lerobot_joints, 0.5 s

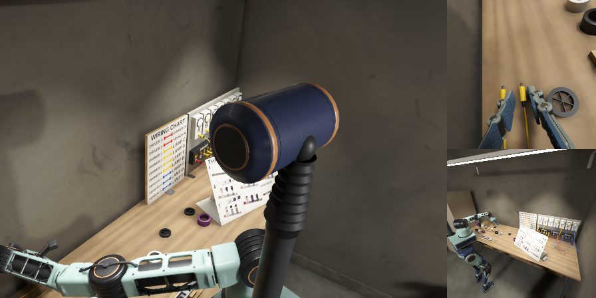R joints -52 103 -89 33 57 84 101, 625 228 24, 15 -61 -77, -97 -25 0, 27. Torso joints 425. Base. Camera -286 563 1036, 56 -68 -48, -73 -67 10
{"j1.pos": -52.4, "j2.pos": 103.3, "j3.pos": -88.6, "j4.pos": 32.6, "j5.pos": 56.8, "j6.pos": 84.0, "j7.pos": 101.0, "grip.pos": 20, "t1.pos": 425.0, "forward.pos": 0.0, "left.pos": 0.0, "turn_left.pos": 0.0}

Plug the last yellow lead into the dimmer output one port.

{"j1.pos": -52.0, "j2.pos": 103.5, "j3.pos": -88.4, "j4.pos": 32.1, "j5.pos": 57.1, "j6.pos": 83.7, "j7.pos": 101.2, "grip.pos": 0, "t1.pos": 424.4, "forward.pos": 0.0, "left.pos": -0.1, "turn_left.pos": 0.0}
